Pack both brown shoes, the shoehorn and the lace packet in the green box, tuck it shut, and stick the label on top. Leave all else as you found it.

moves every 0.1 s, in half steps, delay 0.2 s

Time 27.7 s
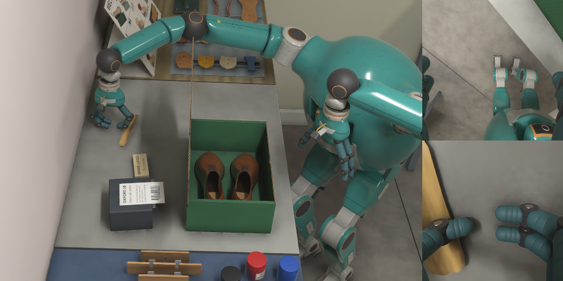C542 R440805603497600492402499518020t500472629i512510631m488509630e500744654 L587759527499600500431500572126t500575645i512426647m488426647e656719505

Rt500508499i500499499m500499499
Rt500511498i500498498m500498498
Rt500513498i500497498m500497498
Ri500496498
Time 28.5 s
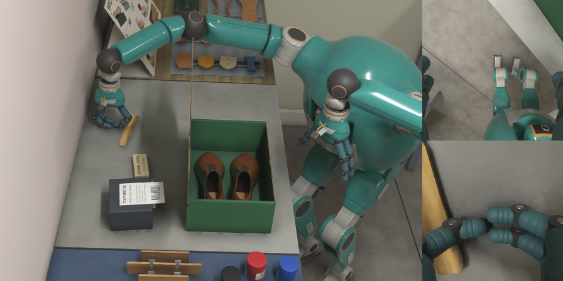C542 R440805603497600492402498518000t500486627i512502628m488502628e500744654 L587759526499600500431500572126t500575645i512426647m488426647e656719505

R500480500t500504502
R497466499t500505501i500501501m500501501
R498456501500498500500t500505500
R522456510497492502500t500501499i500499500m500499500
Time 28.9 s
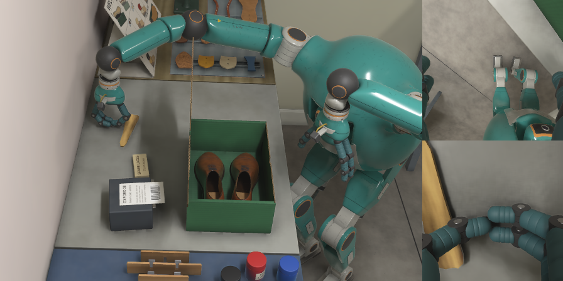C542 R439801603497600492402498518000t500491630i512504630m488504630e500743653 L587759527499600500431500572126t500575645i512426647m488426647e656719505

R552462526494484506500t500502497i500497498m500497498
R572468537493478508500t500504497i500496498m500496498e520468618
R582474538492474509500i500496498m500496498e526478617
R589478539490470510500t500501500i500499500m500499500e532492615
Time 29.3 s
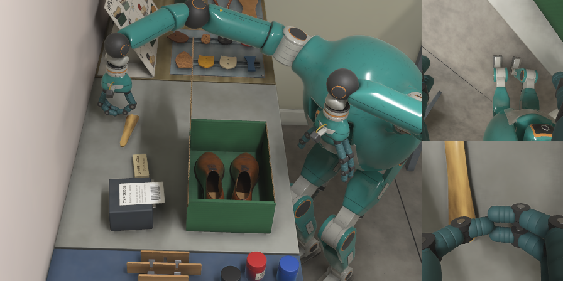C542 R448792608493599488400494507000t500493628i512503630m488503630e502737670 L587759527499600500431499572126t500575645i512426647m488426647e656718505

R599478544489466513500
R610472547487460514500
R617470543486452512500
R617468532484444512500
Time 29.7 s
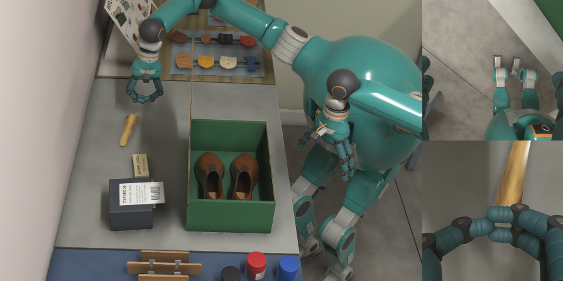C542 R470787617487596477403483483000t500493629i512503630m488503630e511738697 L587759526499600500431499572126t500575645i512426647m488426647e656718505

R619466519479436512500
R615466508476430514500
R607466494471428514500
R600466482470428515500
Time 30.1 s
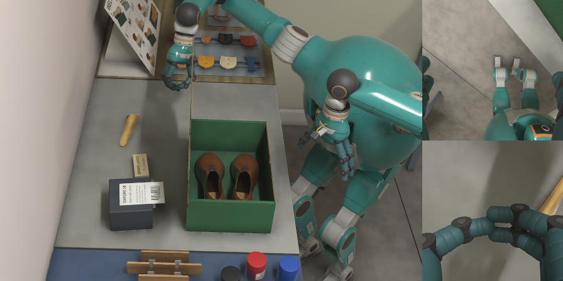C542 R495779622490590458423466446000t500493629i512503630m488503630e523745715 L587759527499600500431499572126t500575645i512426647m488426647e656718505

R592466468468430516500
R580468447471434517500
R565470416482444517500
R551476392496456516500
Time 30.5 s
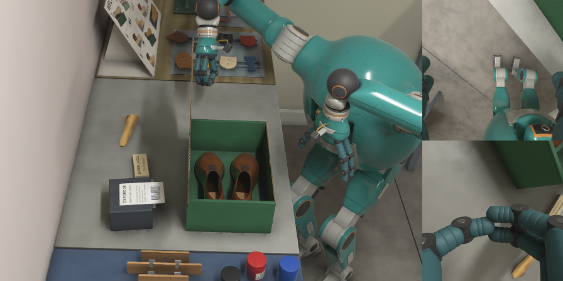C542 R516772614506577437464443426000t500493629i512503630m488503630e528749720 L587759527499600500431500572126t500575645i512426647m488426647e656718505

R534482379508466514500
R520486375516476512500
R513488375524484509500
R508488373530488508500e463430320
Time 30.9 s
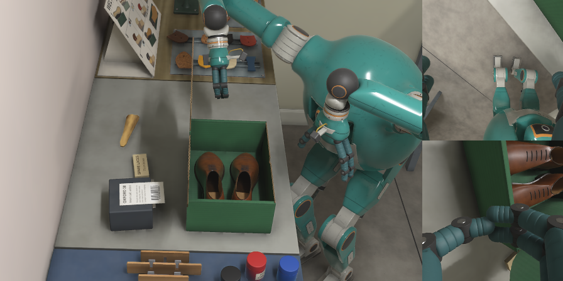C542 R525767589514581443491444418000t500493629i512503630m488503630e512734695 L587759526500600500431500572126t500575645i512426647m488426647e656718505

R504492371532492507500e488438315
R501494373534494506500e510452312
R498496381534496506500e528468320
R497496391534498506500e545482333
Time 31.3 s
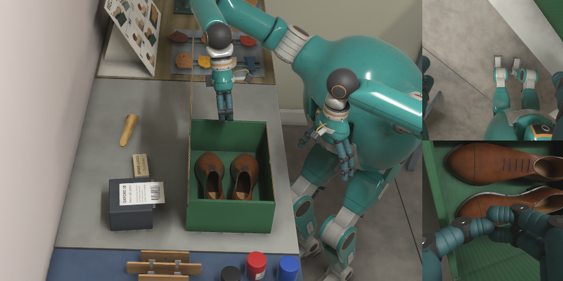C542 R526765562514593466500466406000t500493629i512503630m488503630e508721655 L587759526500600500431500572126t500575645i512426647m488426647e656718505

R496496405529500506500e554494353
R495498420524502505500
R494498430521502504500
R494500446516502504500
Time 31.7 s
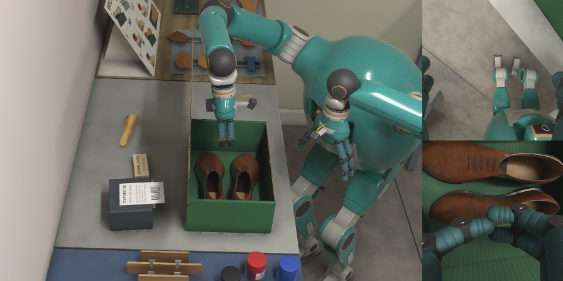C542 R525765543511598486502486401000t500493629i512503630m488503630e516719628 L587759526500600500431500572126t500575645i512426647m488426647e656718505

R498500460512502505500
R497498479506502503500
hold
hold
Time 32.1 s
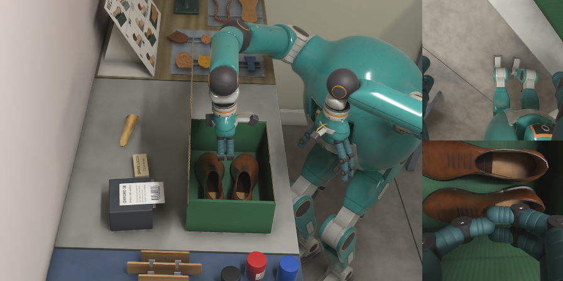C542 R525765532508600499501499400000t500493629i512503630m488503630e530724605 L587759526499600500431500572126t500575645i512426647m488426647e656718505

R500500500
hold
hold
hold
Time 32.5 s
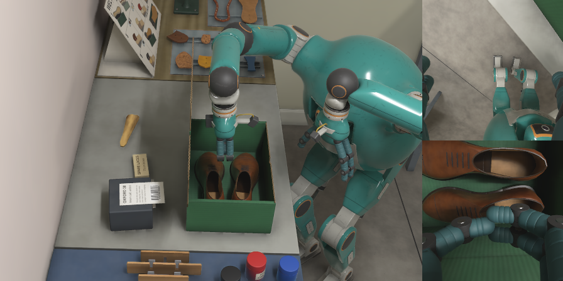C542 R525765532508600499501499400000t500493629i512503630m488503630e531724605 L587759526499600500431500572126t500575645i512426647m488426647e656718505

hold
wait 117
R498500524498494501500t500500499i500500499m500501500
R497500550497488502500t500494501i500507501m500507501
R497498578493484504500t500483501i500514501m500514501e443470597
